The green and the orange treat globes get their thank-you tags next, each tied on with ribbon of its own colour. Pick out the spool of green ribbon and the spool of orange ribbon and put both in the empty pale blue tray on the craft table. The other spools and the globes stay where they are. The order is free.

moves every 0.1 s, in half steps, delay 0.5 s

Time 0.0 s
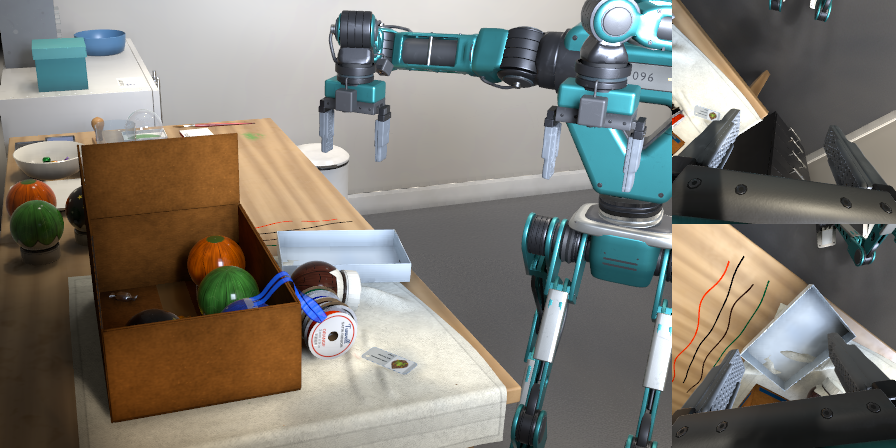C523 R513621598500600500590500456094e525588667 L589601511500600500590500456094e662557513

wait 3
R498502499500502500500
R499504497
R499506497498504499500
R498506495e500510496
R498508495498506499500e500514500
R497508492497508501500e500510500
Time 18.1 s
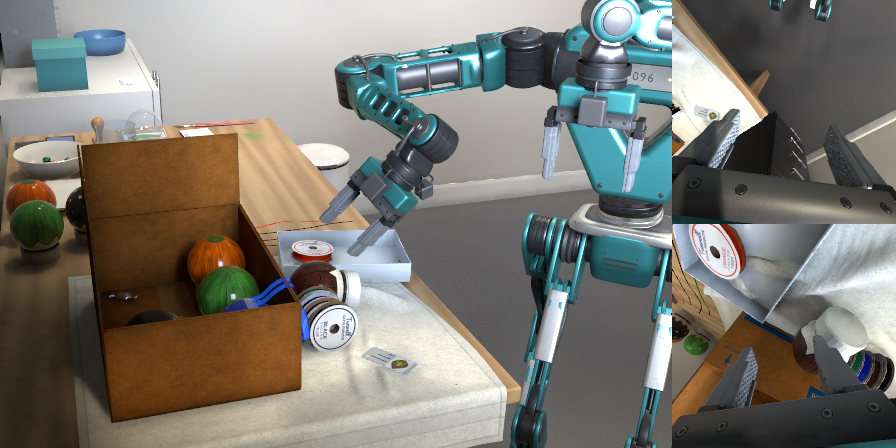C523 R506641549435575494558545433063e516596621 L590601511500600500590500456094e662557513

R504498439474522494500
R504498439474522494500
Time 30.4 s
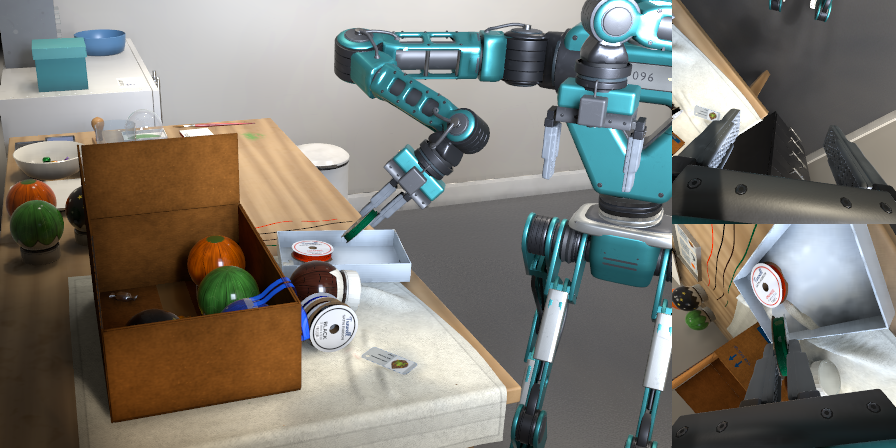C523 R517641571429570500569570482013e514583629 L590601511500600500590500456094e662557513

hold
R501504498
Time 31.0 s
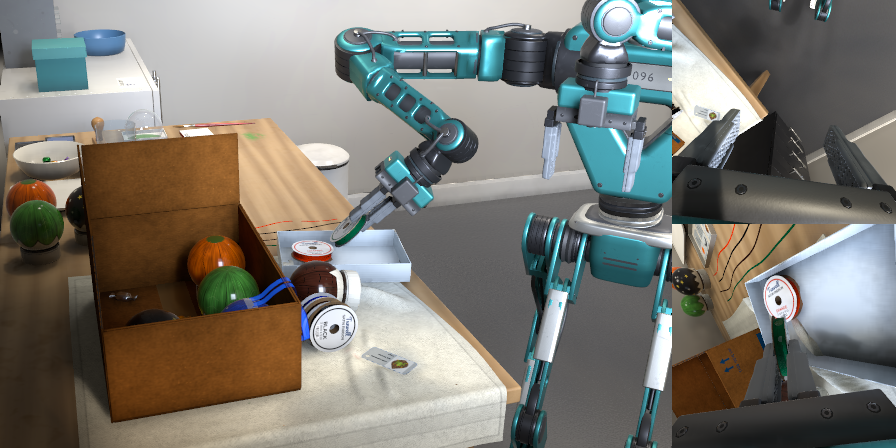C523 R514644575427568501568573499013e514584633 L590601511500600500590500456094e662557513

R500516500500500500540e500506494
R501506498500500500540e499502497
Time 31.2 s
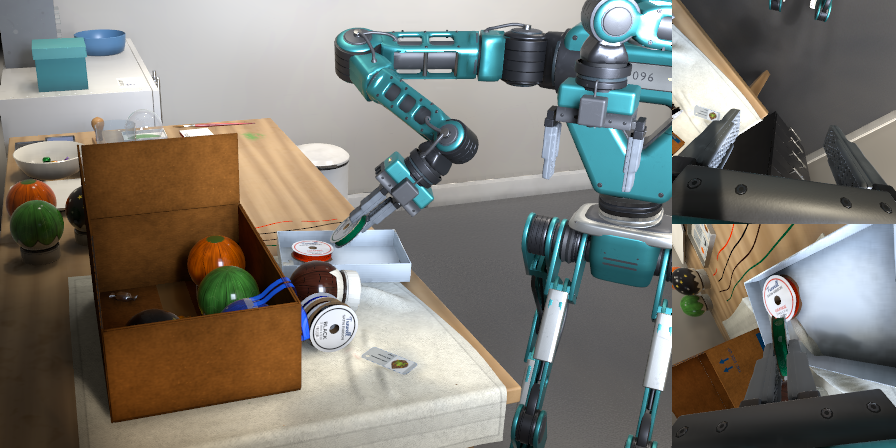C523 R514647575427568501568573499013e514584631 L590601511500600500590500456094e662557513

R501500498500500500540e499502502
R500500500500500500540
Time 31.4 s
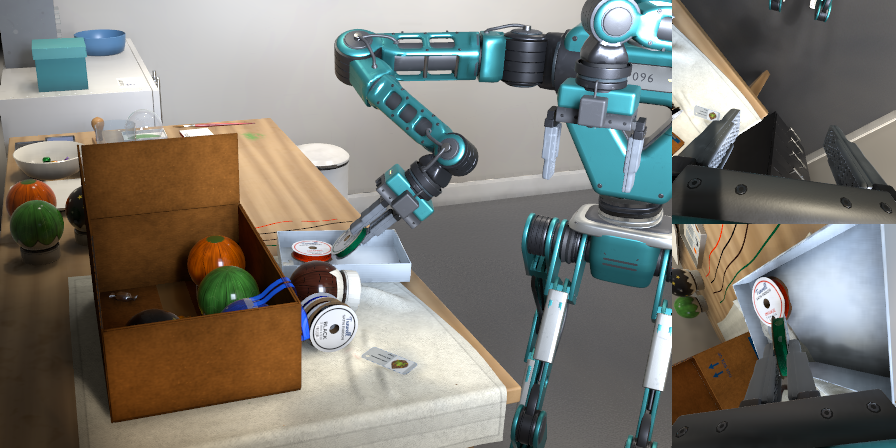C523 R514653575427568501568573499013e514586629 L590601511500600500590500456094e662557513

R499500502500502500540
R500500500500500500538
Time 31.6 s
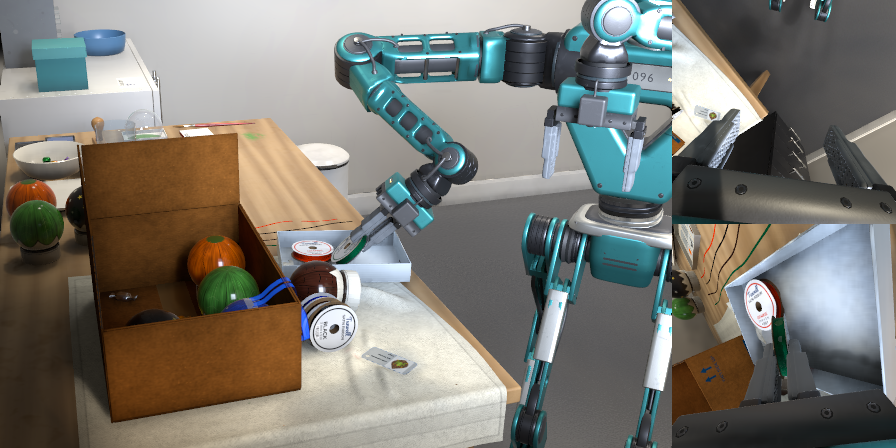C523 R514655575427568501568573499021e514586628 L589601511500600500590500456094e662557513

hold
hold
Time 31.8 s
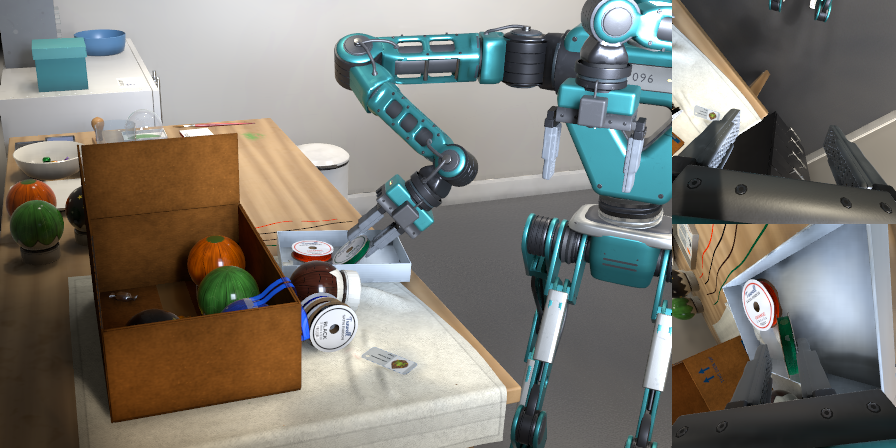C523 R514655575427568501568573499039e514587628 L590601511500600500590500456094e662557513

hold
hold
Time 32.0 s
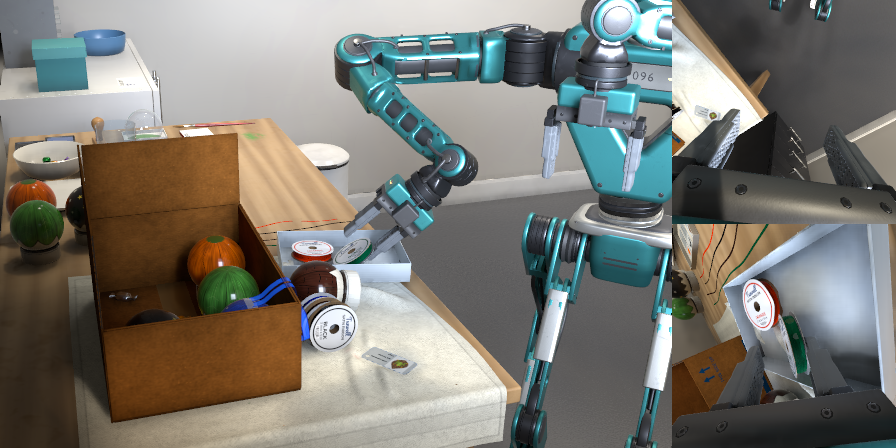C523 R514655575427568502568573498057e514587628 L590601511500600500590500456094e662557513

hold
hold
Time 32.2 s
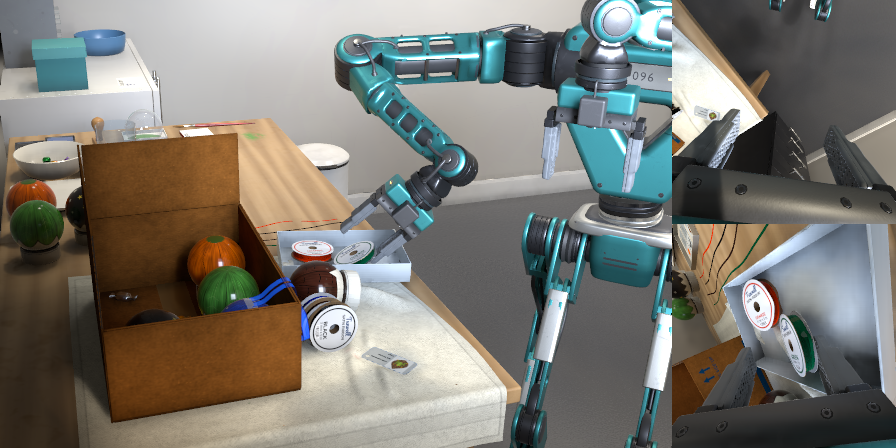C523 R514655575427568501568573499075e514587628 L590601511500600500590500456094e662557513

hold
R520478500
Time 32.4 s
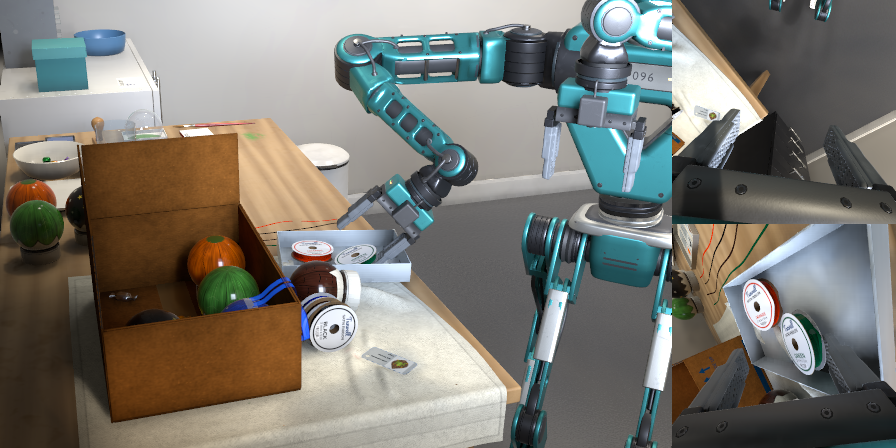C523 R514655575427568501568573499086e514587628 L590601511500600500590500456094e662557513

R539454499
R550432499
R550422499
R544428499e501468472 Le500502500
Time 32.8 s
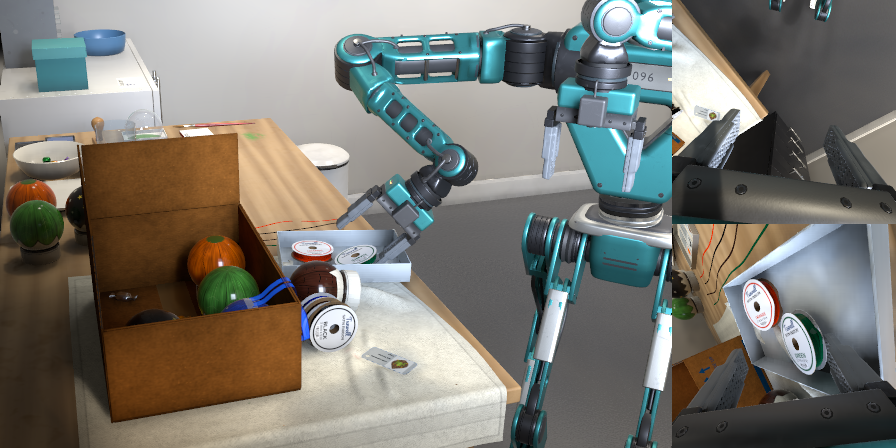C523 R514655575427568501568573499086e514587628 L590601511500600500590500456094e662557513

R531444498e503460473
R515470500e502474486
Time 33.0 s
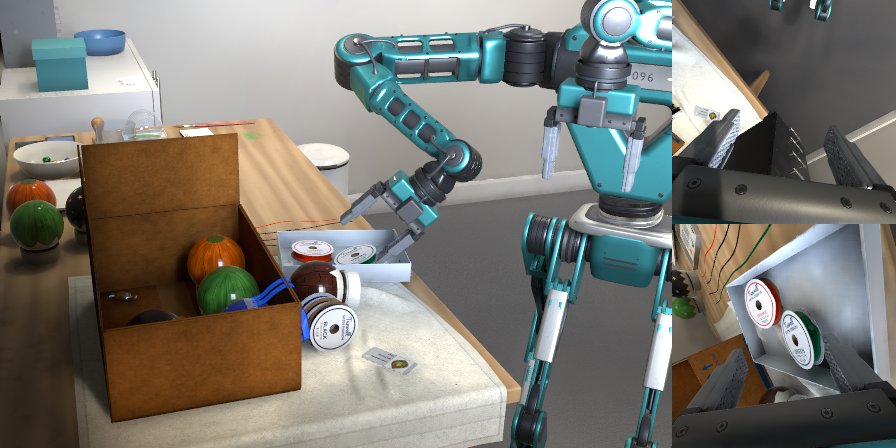C523 R519650575427568501568573499086e514586627 L590601511500600500590500456094e662557513

hold
hold
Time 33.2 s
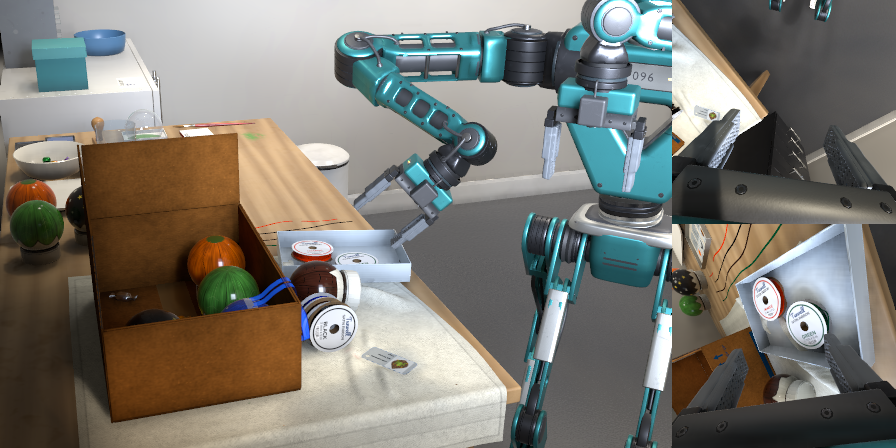C523 R524641575427568501568573499086e514584625 L590601511500600500590500456094e662557513

hold
hold
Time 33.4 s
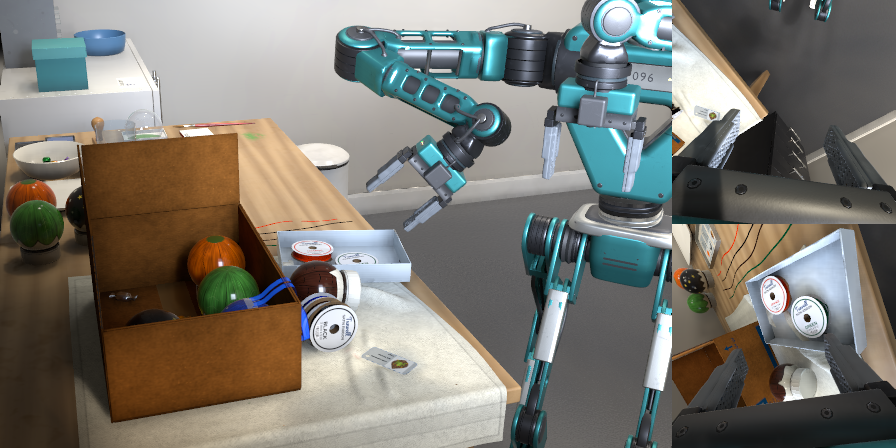C523 R528634575427568501568573499086e515579621 L590601511500600500590500456094e662557513

hold
hold
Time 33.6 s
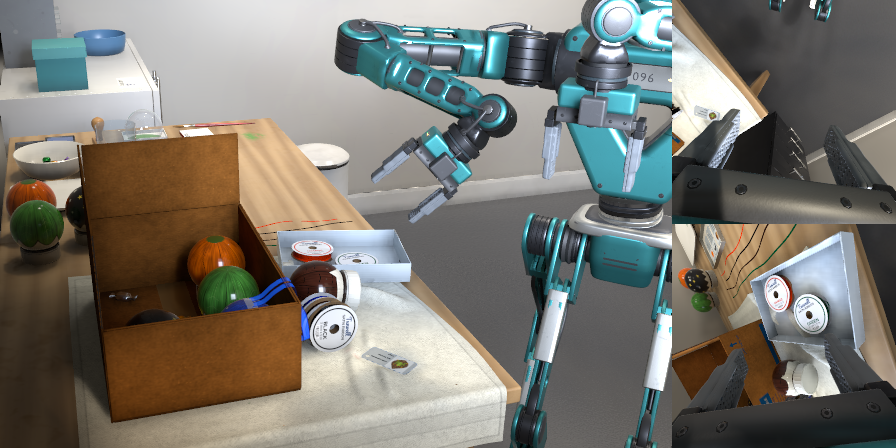C523 R529633575427568501568573499086e515578621 L589601511500600500590500456094e662557513

hold
hold
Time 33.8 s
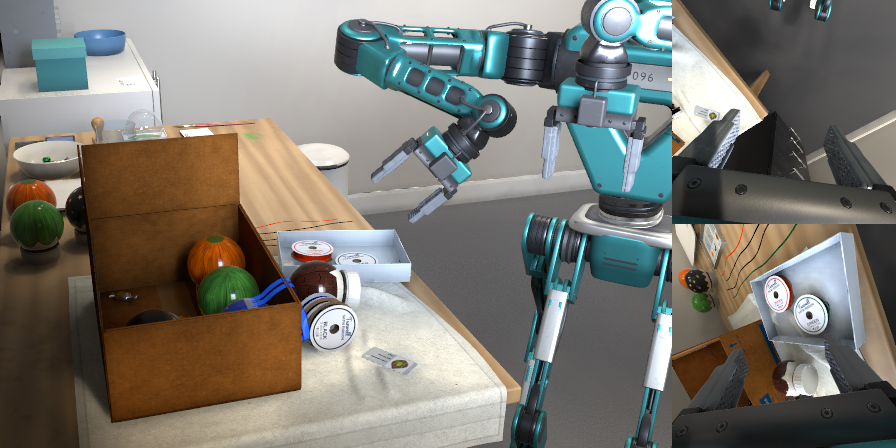C523 R529633575427568501568573499086e515578621 L590601511500600500590500456094e662557513

hold
hold
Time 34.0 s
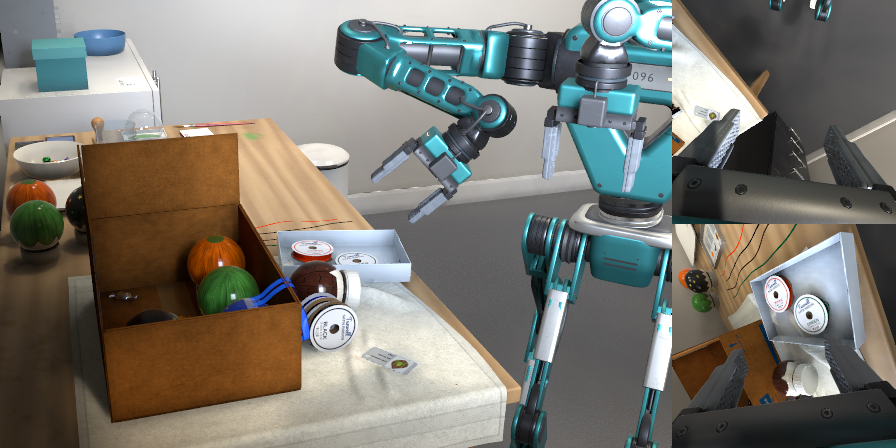C523 R529633575427568501568573499086e515578621 L590601511500600500590500456094e662557513

hold
hold
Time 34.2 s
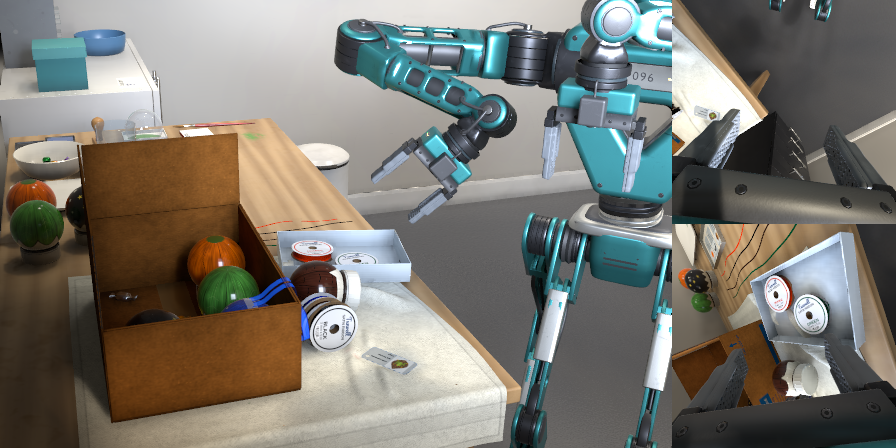C523 R529633575427568501568573499086e515578621 L590601511500600500590500456094e662557513

hold
hold
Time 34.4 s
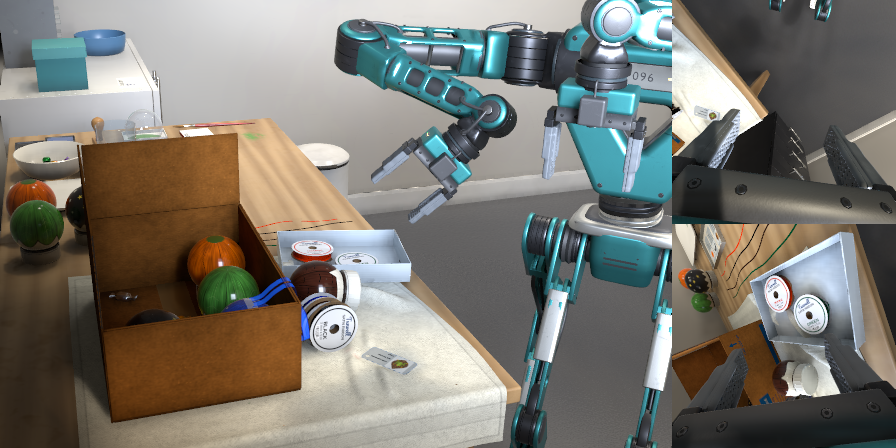C523 R529633575427568501568573499086e515578621 L590601511500600500590500456094e662557513

done
